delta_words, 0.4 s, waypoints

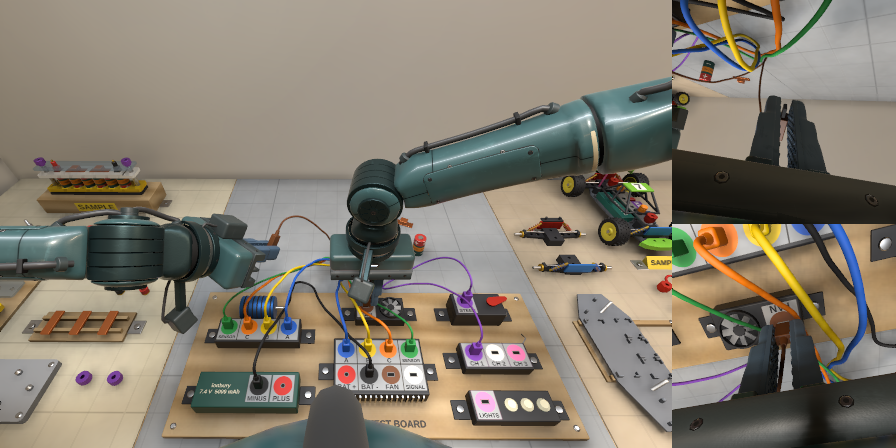R 49 442 304, 1 100 1, -100 1 0, 12. L -106 374 342, 47 65 60, -79 0 61, 8. Base. Head 0 43. Camera 1298, 0 68 73, 100 0 0

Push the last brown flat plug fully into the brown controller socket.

R down 13 tipaway 0 close 12 L away 1 close 8
